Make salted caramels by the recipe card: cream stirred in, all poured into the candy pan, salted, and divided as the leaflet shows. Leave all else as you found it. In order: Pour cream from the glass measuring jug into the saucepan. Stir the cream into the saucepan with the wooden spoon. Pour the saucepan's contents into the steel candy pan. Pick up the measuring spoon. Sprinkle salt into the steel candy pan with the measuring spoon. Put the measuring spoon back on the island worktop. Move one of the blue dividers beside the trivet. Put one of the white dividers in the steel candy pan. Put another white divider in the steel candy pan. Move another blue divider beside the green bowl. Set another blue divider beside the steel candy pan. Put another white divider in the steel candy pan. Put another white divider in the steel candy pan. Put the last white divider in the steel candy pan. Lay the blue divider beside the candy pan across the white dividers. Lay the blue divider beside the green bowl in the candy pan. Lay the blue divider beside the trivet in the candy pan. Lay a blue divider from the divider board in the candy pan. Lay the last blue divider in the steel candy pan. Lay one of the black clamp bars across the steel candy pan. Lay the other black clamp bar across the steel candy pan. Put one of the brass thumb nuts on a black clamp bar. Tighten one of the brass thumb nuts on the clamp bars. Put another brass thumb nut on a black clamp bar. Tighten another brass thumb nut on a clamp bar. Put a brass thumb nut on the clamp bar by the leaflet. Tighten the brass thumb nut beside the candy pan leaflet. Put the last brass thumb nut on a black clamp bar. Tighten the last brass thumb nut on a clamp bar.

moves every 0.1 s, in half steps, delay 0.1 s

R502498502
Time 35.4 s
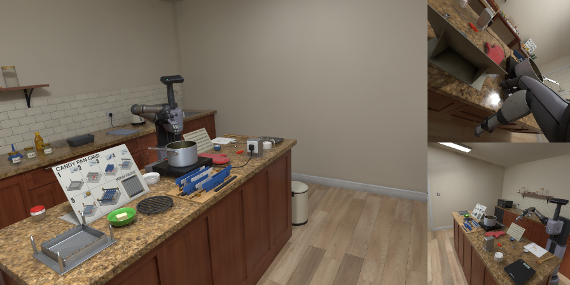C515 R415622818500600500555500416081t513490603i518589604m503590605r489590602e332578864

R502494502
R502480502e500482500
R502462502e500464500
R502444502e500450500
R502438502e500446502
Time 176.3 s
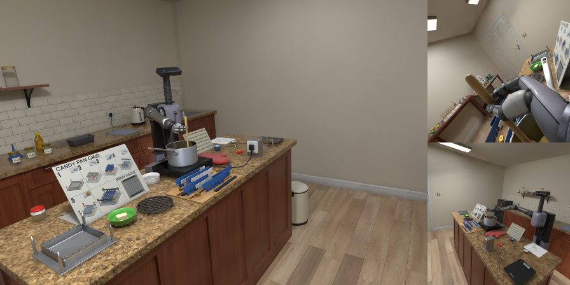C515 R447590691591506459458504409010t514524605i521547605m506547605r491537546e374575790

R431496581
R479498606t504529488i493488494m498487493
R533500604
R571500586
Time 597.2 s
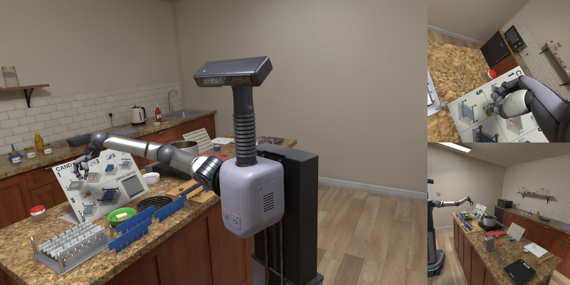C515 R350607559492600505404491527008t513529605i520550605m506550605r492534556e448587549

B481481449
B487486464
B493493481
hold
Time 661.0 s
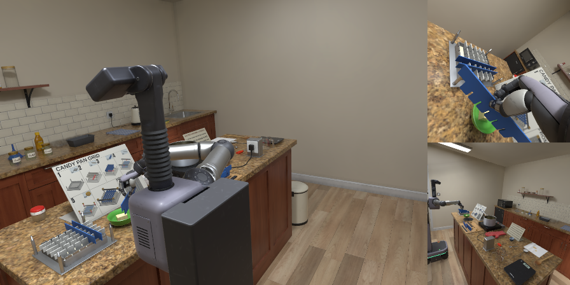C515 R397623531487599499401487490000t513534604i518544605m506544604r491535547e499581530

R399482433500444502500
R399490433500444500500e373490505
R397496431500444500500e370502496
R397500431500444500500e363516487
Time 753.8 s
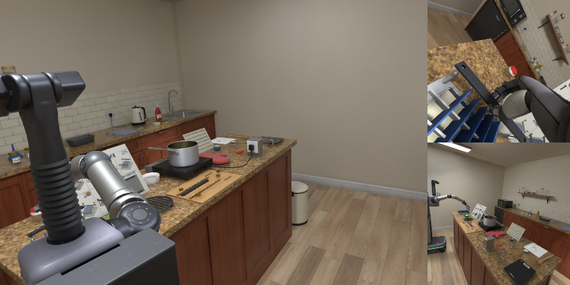C515 R328637515505599510418498557013t513526605i520551605m505551605r492536547e405566461

Rt500518494
R500498496500498500500
R500500496
R500502496498498500500
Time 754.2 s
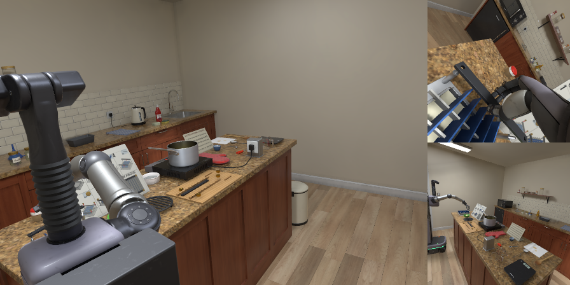C515 R328637514504599510418498557013t512526605i520551605m505551605r492536547e405566461

R500504498
R502506498
R502506498
R502506496
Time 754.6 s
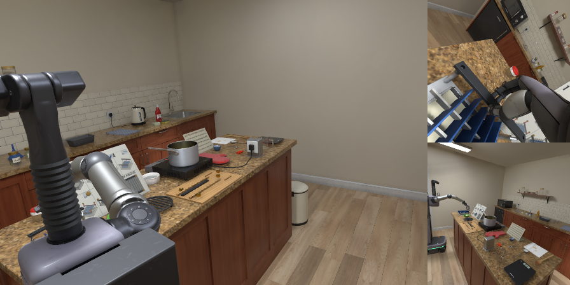C515 R328638514504599509417498556013t511526605i520551605m505551605r492536547e405567461

R500506496
hold
R500498498
hold
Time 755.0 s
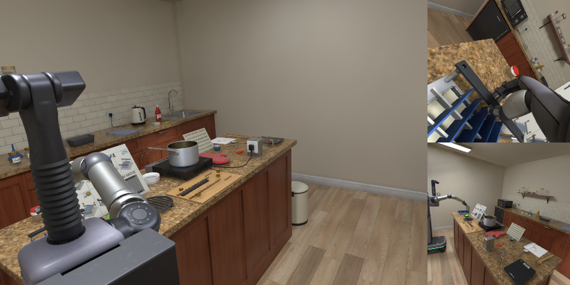C515 R328639514504599510417498556013t511526604i520551605m505551605r492536547e405568461

hold
hold
Rt503518494
hold
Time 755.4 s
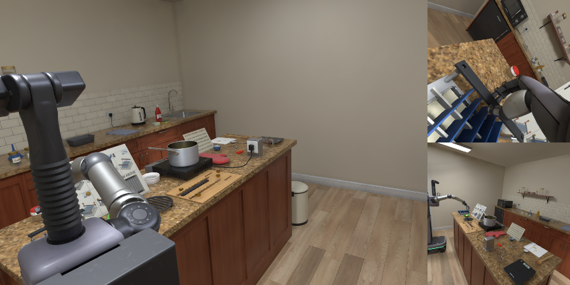C515 R328639514504599509417498556013t511526604i520551605m505551605r492536547e405568461

hold
hold
hold
hold
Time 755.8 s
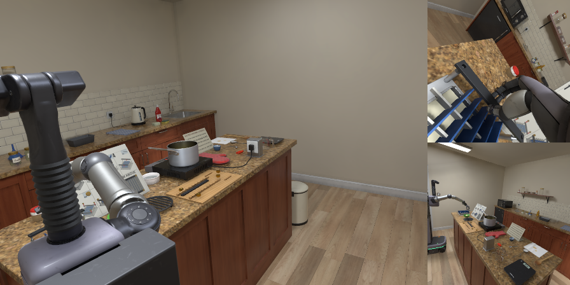C515 R328639514504599509417498556013t512526605i520551605m505551605r492536547e405568461

hold
hold
hold
hold
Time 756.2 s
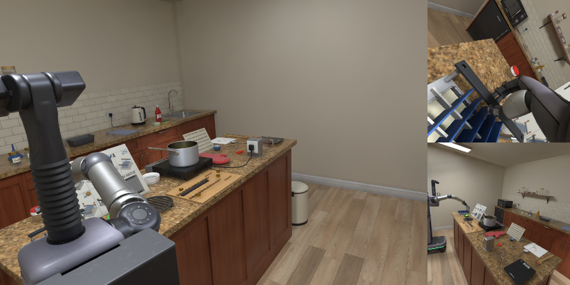C515 R328639514504599509417498556013t512526605i520551605m505551605r492536547e405568462

hold
hold
hold
hold
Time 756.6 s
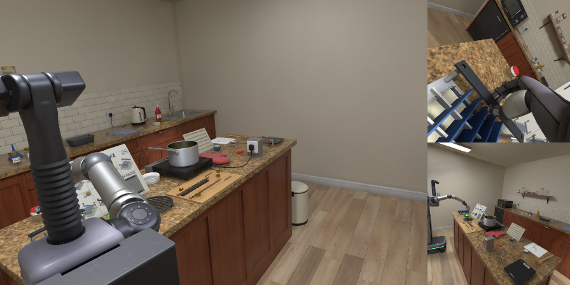C515 R328639514504599509417498556013t512526605i520551605m505551605r492536547e405568462

hold
hold
hold
R498494496504502496500
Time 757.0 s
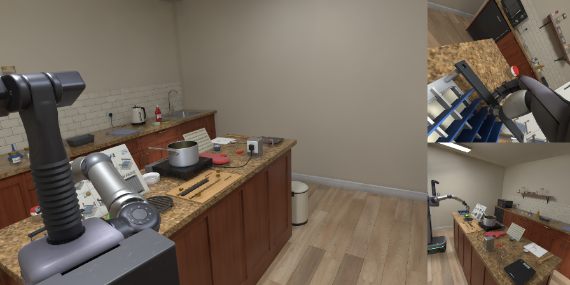C515 R328639514504599509417498556013t512526605i520551605m505551605r492536547e405568462

R499488494509506495500
R497486494511506493500
R498486496509506495500
hold
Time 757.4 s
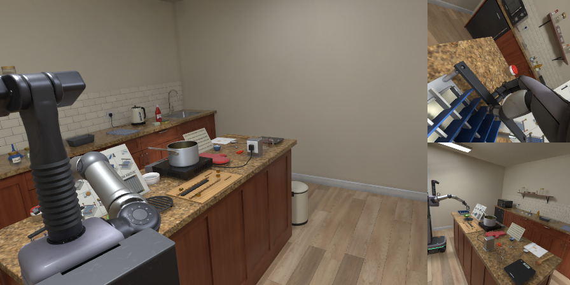C515 R328638514507599513419498558013t512526605i520551605m505551605r492536547e403566459

hold
R500496498
hold
hold
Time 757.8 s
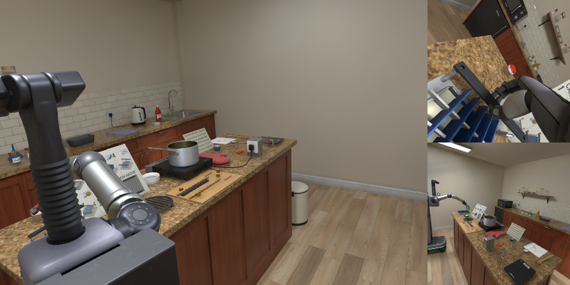C515 R328637514509599515420498559013t512526605i520551605m505551605r492536547e402565458

hold
hold
R500498496
hold
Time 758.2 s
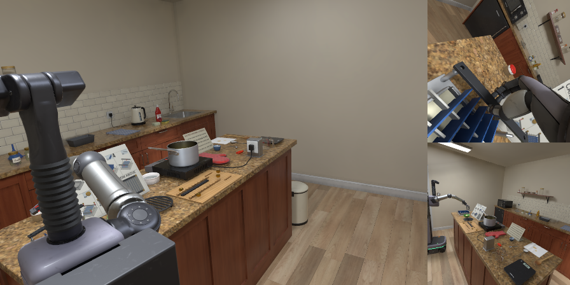C515 R328637514509599515419498559013t512526605i520551605m505551605r492536547e402565458

hold
hold
hold
hold
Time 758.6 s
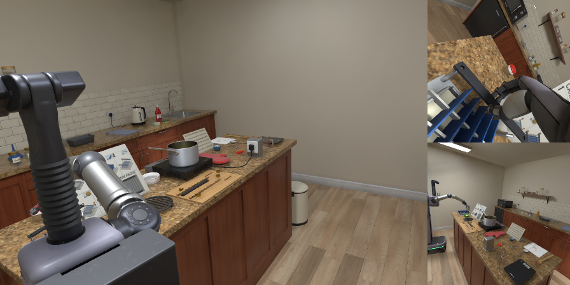C515 R328637514509599515420498559013t512526605i520551605m505551605r492536547e402565458

hold
hold
hold
hold
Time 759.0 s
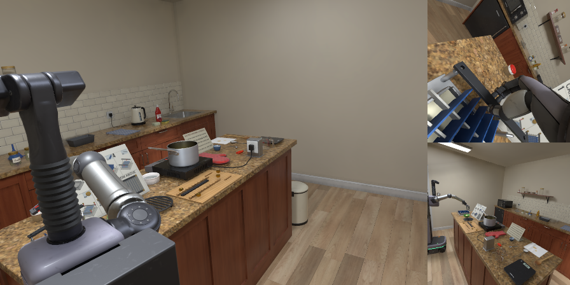C515 R328637514509599515419498559013t512526605i520551605m505551605r492536547e402565458

hold
hold
R500498498498500502500
R500498498494502503500
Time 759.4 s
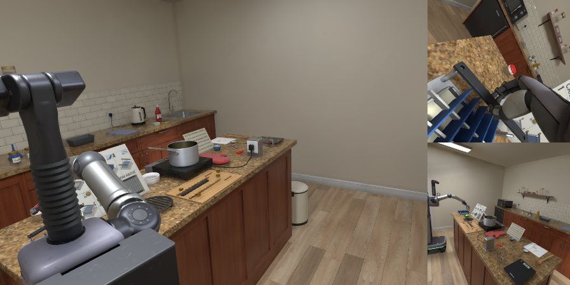C515 R328637514509599515419498559013t512526605i520551605m505551605r492536547e402565458

R502500498493502505500
R502502498
R500504498498500502500
R500506498
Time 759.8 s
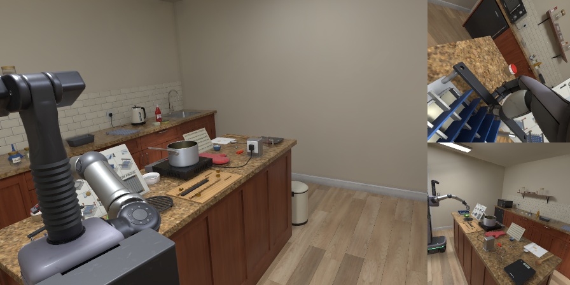C515 R328638514506599511420498560013t512526605i520551605m505551605r492536547e403566459

R500506498
R500506498500500502500
R500504498
hold
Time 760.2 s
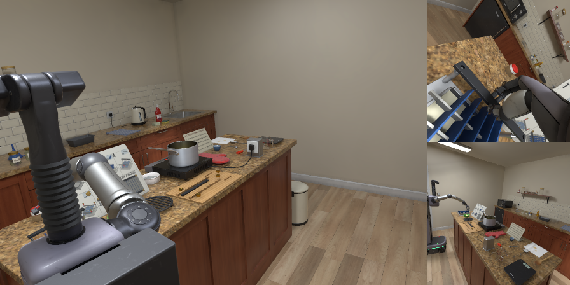C515 R328639514506599510420499560013t512526605i520551605m505551605r492536547e403567460

hold
R500498496
hold
hold
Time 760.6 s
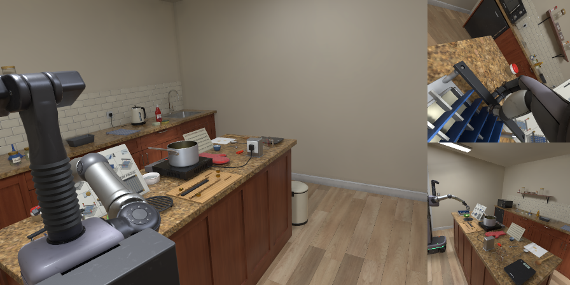C515 R328640514506599510420498560013t512526605i520551605m505551605r492536547e403567460

hold
hold
hold
hold
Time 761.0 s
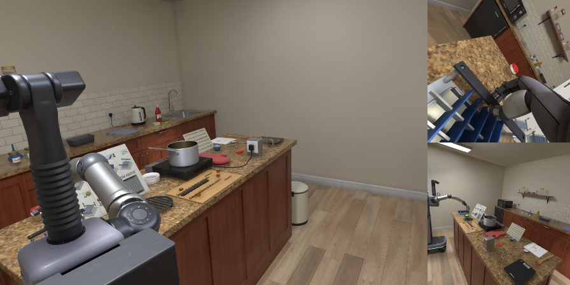C515 R328640514506599510420498560013t512526605i520551605m505551605r492536547e403567460

hold
hold
hold
hold
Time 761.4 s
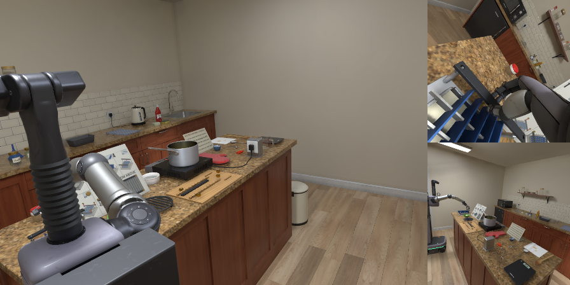C515 R328640514506599510420498560013t512526605i520551605m505551605r492536547e403567460

hold
hold
hold
hold
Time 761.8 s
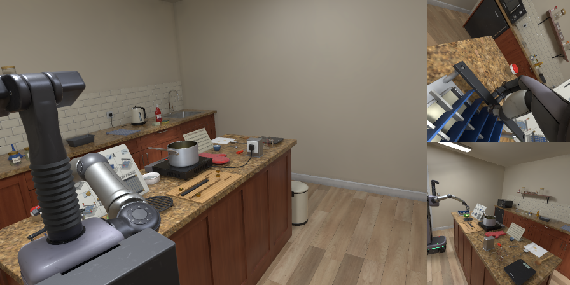C515 R328640514506599510420498560013t512526605i520551605m505551605r492536547e403567460

R500498498
R500500498t503518494i498490496
R500502498498500502500
R502504498496500504500
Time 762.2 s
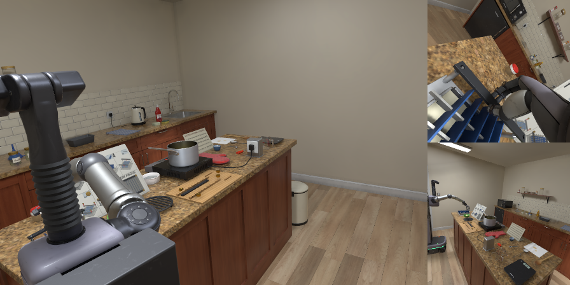C515 R328640514506599510420498560013t512526605i520551605m505551605r492536547e403567460

R502506498
R500506498
R500506498
R500506498
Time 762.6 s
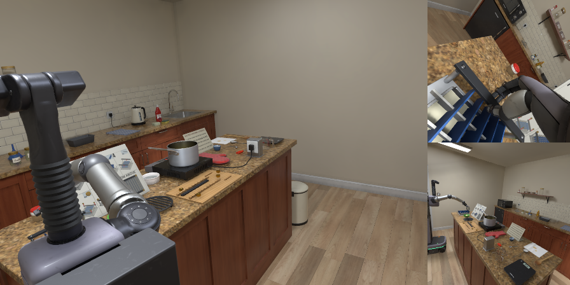C515 R328642514504600508420498560013t512526605i519551605m505551605r492536547e403569461

R500508498
R500508498
R500508496
Ri499491497
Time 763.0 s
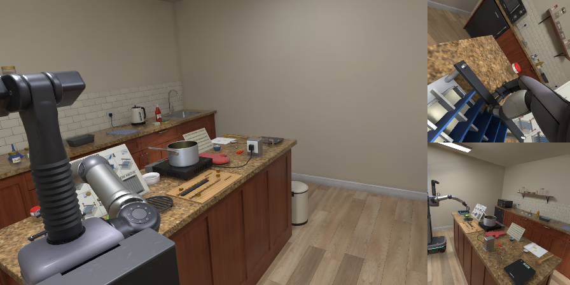C515 R328643515504600508420498560013t512525605i519551605m505551605r492536547e403570461

hold
hold
hold
hold
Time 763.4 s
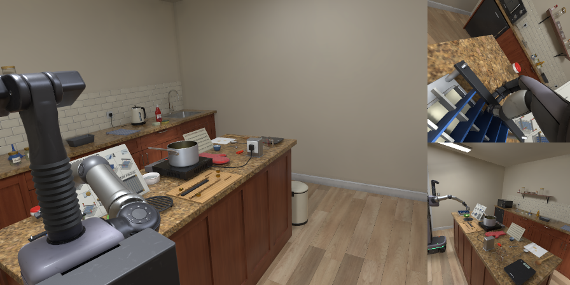C515 R328644515504600508420498560013t512526605i519551605m505551605r492536547e403570461

hold
hold
hold
hold
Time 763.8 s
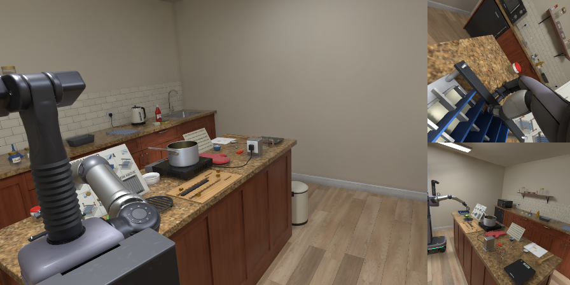C515 R328644514504600508420498560013t512526605i519551605m505551605r492536547e403570461

hold
hold
hold
hold
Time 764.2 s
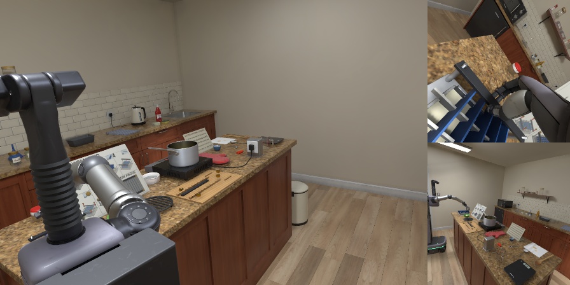C515 R328644514504600508420498560013t512526605i519551605m505551605r492536547e403570461

hold
hold
hold
hold
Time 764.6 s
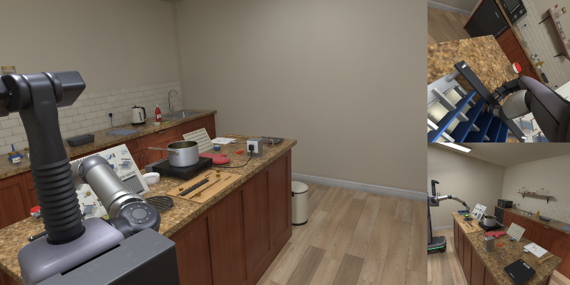C515 R328644514504600508420498560013t512526605i519551605m505551605r492536547e403570461

R500500498t502512497i499494498m500494497
Rt500503500i500499500m500498500
Rt500499500i500501500m500501500
Rt500498500i500503500m500503500
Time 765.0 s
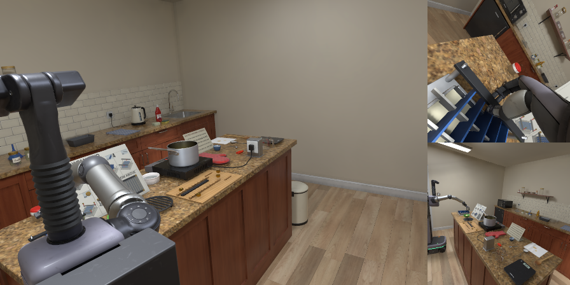C515 R328644514504600508420498560014t512525605i519551605m505551605r492536547e403570461

Rt500497500i500504500m500504500
Rt500495500i500505500m500506500r500500501
Rt501495500i500505500m500505500r500499504
Rt501497500r500497505
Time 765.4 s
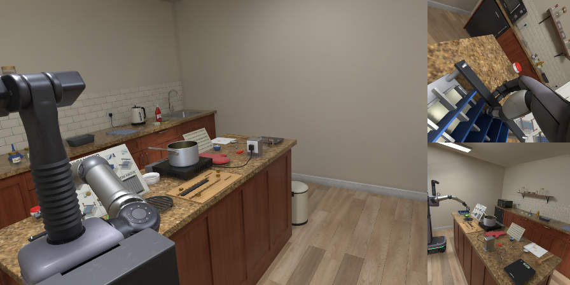C515 R328644515504600508420499560022t511521605i519555605m505556606r492536547e403570461

Rr500498506
Ri501501500
R500490498r500500503
R500472496r500500502
